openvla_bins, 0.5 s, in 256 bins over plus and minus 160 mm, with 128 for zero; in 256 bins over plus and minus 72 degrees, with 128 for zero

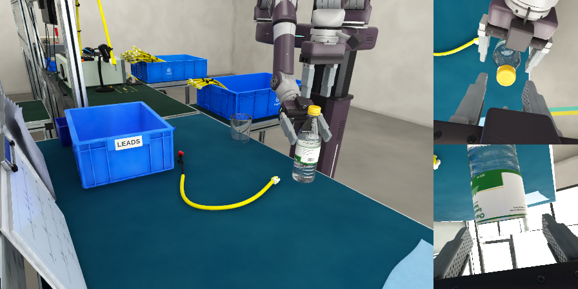R 256 -20 797, 21 79 -57, 97 -8 24, 94. L 256 -136 751, -3 92 39, 95 -10 31, 50. Camera 425, 3 -92 -40

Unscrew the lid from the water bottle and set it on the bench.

128 128 128 128 128 128 121 129 148 135 128 128 128 136
